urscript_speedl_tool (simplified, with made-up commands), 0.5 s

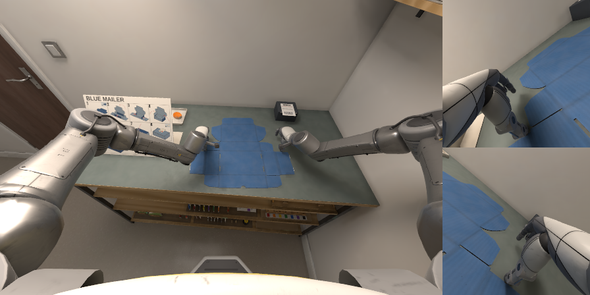R 316 673 594, -1 97 25, -7 -25 97, 55, tips 11 2 134, 17 99 135, 7 47 80, -11 43 71. L -84 674 599, 1 97 25, -3 25 -97, 54, tips 11 -2 133, 16 -99 136, 7 -47 80, -11 -43 71. Base. Head 0 50. Camera 701, 0 77 63, 100 0 0

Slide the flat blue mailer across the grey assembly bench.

right: speedl(in_tool([-0.004, 0.012, -0.024, 0.00, 0.02, -0.05]), a=5)
right: rq_move(137)
right: set_thumb([0.003, 0.018, -0.002])
right: set_index([-0.001, -0.018, -0.009])
right: set_middle([0.000, 0.000, 0.000])
right: set_ring([0.000, 0.000, 0.000])
left: speedl(in_tool([-0.005, -0.010, -0.022, -0.01, 0.01, 0.05]), a=5)
left: rq_move(139)
left: set_thumb([0.004, -0.020, -0.004])
left: set_index([0.000, 0.013, -0.002])
left: set_middle([0.000, 0.000, 0.000])
left: set_ring([0.000, 0.000, 0.000])
set_base([0.000, 0.000, 0.000])
set_head([0.00, 0.00])
